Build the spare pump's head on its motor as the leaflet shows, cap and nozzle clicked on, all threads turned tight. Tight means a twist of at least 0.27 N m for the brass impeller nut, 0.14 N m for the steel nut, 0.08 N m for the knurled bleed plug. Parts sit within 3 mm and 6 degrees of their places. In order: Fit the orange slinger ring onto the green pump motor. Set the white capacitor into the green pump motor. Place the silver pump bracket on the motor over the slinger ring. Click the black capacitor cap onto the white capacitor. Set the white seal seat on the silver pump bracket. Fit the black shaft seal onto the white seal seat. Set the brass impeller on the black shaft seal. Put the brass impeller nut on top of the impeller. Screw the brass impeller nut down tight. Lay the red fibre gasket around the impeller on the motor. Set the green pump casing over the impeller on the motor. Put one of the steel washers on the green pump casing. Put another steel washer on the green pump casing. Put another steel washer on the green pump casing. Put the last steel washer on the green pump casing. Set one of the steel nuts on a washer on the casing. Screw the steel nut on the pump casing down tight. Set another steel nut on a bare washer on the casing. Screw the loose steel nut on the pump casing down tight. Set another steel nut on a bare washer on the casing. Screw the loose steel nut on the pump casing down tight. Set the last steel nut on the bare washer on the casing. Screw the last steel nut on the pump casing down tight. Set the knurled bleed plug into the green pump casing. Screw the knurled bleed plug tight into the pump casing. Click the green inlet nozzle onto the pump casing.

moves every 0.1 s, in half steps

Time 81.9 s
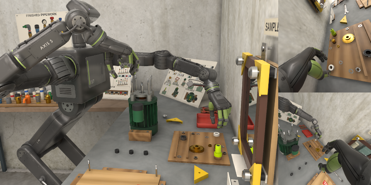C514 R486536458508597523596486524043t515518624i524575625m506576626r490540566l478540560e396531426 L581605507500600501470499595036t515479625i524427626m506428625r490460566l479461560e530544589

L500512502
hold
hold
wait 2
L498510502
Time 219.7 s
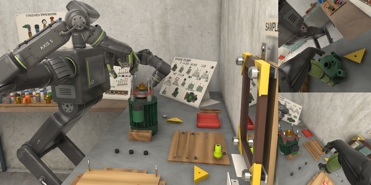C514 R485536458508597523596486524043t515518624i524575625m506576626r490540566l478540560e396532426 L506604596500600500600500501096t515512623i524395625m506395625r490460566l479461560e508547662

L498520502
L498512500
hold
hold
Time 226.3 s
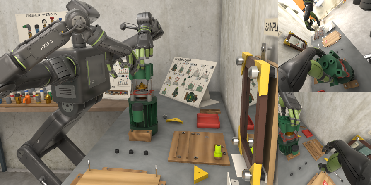C514 R486536458508597523596486524043t515518624i524575625m506576626r490540566l478540560e396532426 L501539530501600502509498600080t516503625i524407626m506408625r490457556l478458550e522506626

Lt500458498m501522497
hold
hold
L498502504
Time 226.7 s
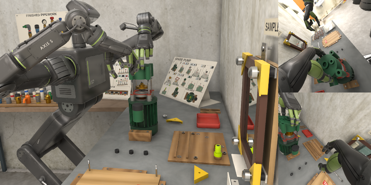C514 R486536458508597523596486524043t515518624i524575625m506576626r490540566l478540560e396532426 L501539530501600502509498600080t515503625i524407626m506408625r490457556l478458550e522506626

L498510504
L498514504
L498510504
L498508504
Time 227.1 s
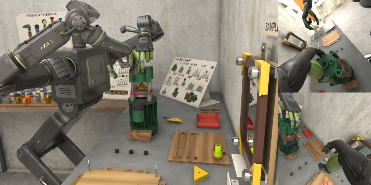C514 R486536458508597523596486524043t515518624i524575625m506576626r490540566l478540560e396532426 L502543530501600502509498600080t515503625i524407626m506408625r490457556l478458550e522507626

L498506504
hold
L498500504
hold
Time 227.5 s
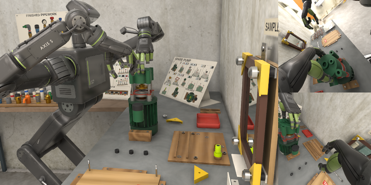C514 R486536458508597523596486524043t515518624i524575625m506576626r490540566l478540560e396532426 L502544530500600502509498600080t515503625i524407626m506408625r490457556l478458550e523508626

hold
L498506504
L498520504
L498532504e504508500
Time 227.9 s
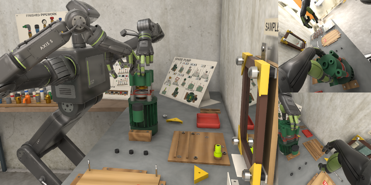C514 R486536458508597523596486524043t515518624i524575625m506576626r490540566l478540560e396532426 L502548530501600502509498600080t515503625i524407626m506408625r490457556l478458550e523509626

L498538502e504508500
L496536502
L498528504
L498516504
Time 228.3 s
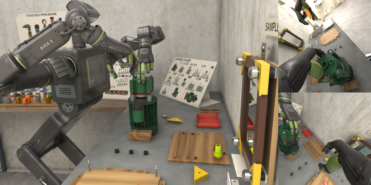C514 R486536458508597523596486524043t515518624i524575625m506576626r490540566l478540560e396532426 L502555530501600502509498600080t515503625i524407626m506407626r490457556l478458550e524512627

L498510504
L498504502
hold
Lt502457495i496521499m501521496
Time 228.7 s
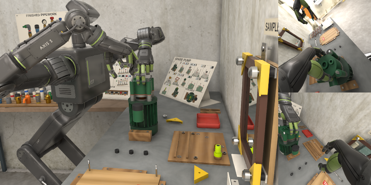C514 R485536458509597523596486524043t515518624i524575625m506576626r490540566l478540560e396532426 L502556530501600502509498600073t515499626i527411626m503411626r490457556l478458550e524512626

hold
hold
L500500502t501468498i496516500m502515498
Lt500491501i498502501m502502500r500500501l500501501
Lt499506499i499493500m502491500r500501503l500501503
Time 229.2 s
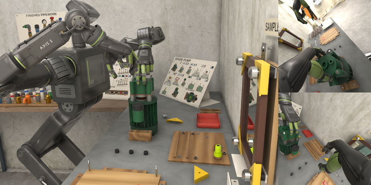C514 R485536458508597523596486524043t515518624i524575625m506576626r490540566l478540560e396532426 L502557530501600503509497600075t516500626i528409626m501410626r490457557l478459551e524512626

Lt499511498i498486499m503485500r500501505l501501504
Lt499512497i497489499m504487499r500501505l501501504
Rl501499500 Lm503493499
L498496504t500502500i498499500
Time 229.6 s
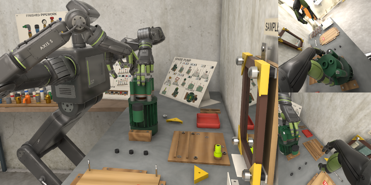C514 R486536458508597523596486524043t515518624i524575625m506576626r490540566l479539560e396532426 L502557530501600502509498600096t515511623i525397625m505396625r491459562l478460555e524512626

L498478504r499500502l500500502
L498460504
L500450502r500500502
L500452502r500500502l500500502
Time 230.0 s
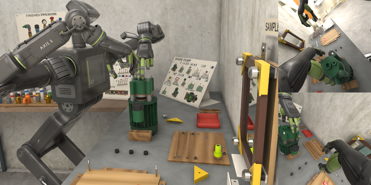C514 R485536458508597523596486524043t515518624i524575625m506576626r490540566l479539560e396532426 L502550530501600502509498600096t515510624i524397625m506396625r490459563l478460557e524510626

L500470502
hold
Lr500501501l501500501
hold
L498498502
Ll500501501
Lm500501500
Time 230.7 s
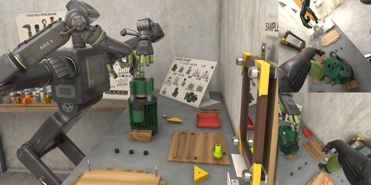C514 R485536458508597523596486524043t515518624i524575625m506576626r490540566l479539560e396532426 L502546530501600502509498600096t515510624i524397625m506396625r490460566l479461560e523509626

Li497499500m499515499
Lt500501499i494498499m499545484
Lt500502500i493498499m500553465
Lt500502499i494497498m501542453
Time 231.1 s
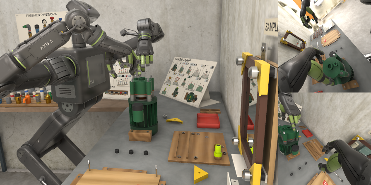C514 R485536458508597523596486524043t515518624i524575625m506576626r490540566l479539560e396532426 L502546530501600502509498600075t515511623i518395624m505446601r490460566l478461560e523509626

Lm502518465
Lt500501500
Lm500501494
hold
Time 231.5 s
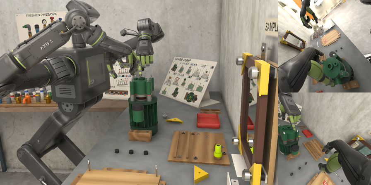C514 R485536458508597523596486524043t515518624i524575625m506576626r490540566l479539560e396532426 L502546530501600502509498600070t515512623i515398625m506456575r490460566l478461560e523509626

Li500496499
hold
Lt500498501i500501501
L508496502t500485501i500511501
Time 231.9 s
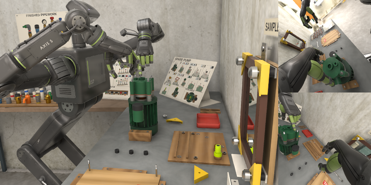C514 R485536458508597523596486524043t515518624i524575625m506576626r490540566l479539560e396532426 L502546530501600502509498600071t515512623i515395624m506456574r490460566l478461560e523509626

L520492497t500484501
L538488492t500487501i500512499e502498494
L555486489i500511490
L571490486t500499499i500513484
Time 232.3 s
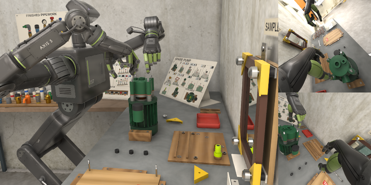C514 R485536458508597523596486524043t515518624i524575625m506576626r490540566l479539560e396531426 L511544527500600502509498600044t515495626i515415621m506456574r490460566l478461560e524509625

L581498482t500501497i501511484
L587512479t500497494i501510491
L587526479498498498500t500491487i501510497e513524477
L579544482t501489483i501506499e513530479
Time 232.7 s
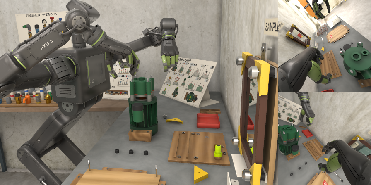C514 R486536458508597523596486524043t515518624i524575625m506576626r490540566l479539560e396531426 L528547523500600502509498600035t516492620i516427608m506456574r490460566l478461560e527514620

L569560486t501490487i501505500e513536481
L561574487t501490493e513542483
L553582489t501490497i500503500e513544481
L546584491t499499499i500503499l501500499e511546485
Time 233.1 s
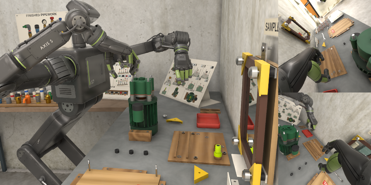C514 R486536458508597523596486524043t515518624i524575625m506576626r490540566l479539560e396532426 L541562519500600502509498600019t517479607i517432608m506456574r490460566l478461560e530523615

L542588492t500496498i501508497m500500498r500500498l501499498e509548485
L540588492t500499500i500500501m500500501r500500501l501500500e509550479
L542586492498500500500t501497500i500498501m500500501r500500501l500500501e507550478
L542588492i500499500m500500501r500500501l500500501e505548476
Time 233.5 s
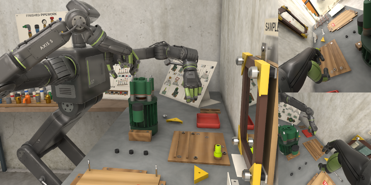C514 R486536458508597523596486524043t515518624i524575625m506576626r490540566l479539560e396532426 L552584516499600501509499600015t517475606i517433608m506456574r490460566l479461560e531534611

L542590492t500498500i499498500
L540582492498500498500i500499500
L536578492
L528568494
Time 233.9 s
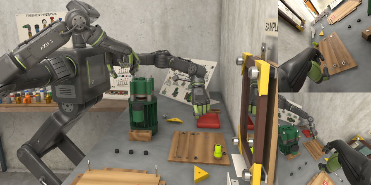C514 R486536458508597523596486524043t515518624i524575625m506576626r490540566l479539560e396532426 L559600514499600500509500600014t517474606i517432608m506456574r490460566l479461560e531545605

L520556497
L512542499
L506532502
L502520502
